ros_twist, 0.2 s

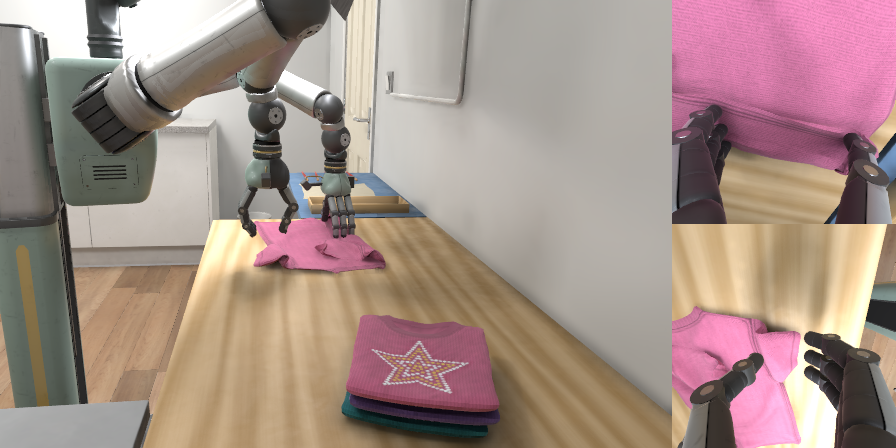R 347 -133 94, 0 0 -100, -98 19 1, 46, tips 0 -33 145, 23 31 147, 0 31 147, -23 31 147. L 584 93 18, 1 0 -100, 0 100 0, 126, tips 0 79 142, 23 -76 145, 0 -73 146, -23 -71 147. Base. Camera 104 -1183 398, 34 90 -27, 94 -35 3

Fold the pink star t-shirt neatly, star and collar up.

right_twist: {linear: {x: 0.000, y: 0.000, z: 0.000}, angular: {x: 0.00, y: 0.00, z: 0.00}}
right_gripper: {position: 0.047}
right_thumb: {thumb_x: 0.000, thumb_y: 0.000, thumb_z: 0.000}
right_index: {index_x: 0.000, index_y: 0.000, index_z: 0.000}
right_middle: {middle_x: 0.000, middle_y: 0.000, middle_z: 0.000}
right_ring: {ring_x: 0.000, ring_y: 0.000, ring_z: 0.000}
left_twist: {linear: {x: -0.002, y: 0.000, z: 0.000}, angular: {x: 0.00, y: 0.00, z: 0.00}}
left_gripper: {position: 0.121}
left_thumb: {thumb_x: 0.000, thumb_y: -0.031, thumb_z: 0.008}
left_index: {index_x: 0.000, index_y: 0.000, index_z: 0.005}
left_middle: {middle_x: 0.000, middle_y: 0.000, middle_z: 0.000}
left_ring: {ring_x: 0.000, ring_y: -0.005, ring_z: -0.003}
cmd_vel: {linear: {x: 0.000, y: 0.000}, angular: {z: 0.00}}
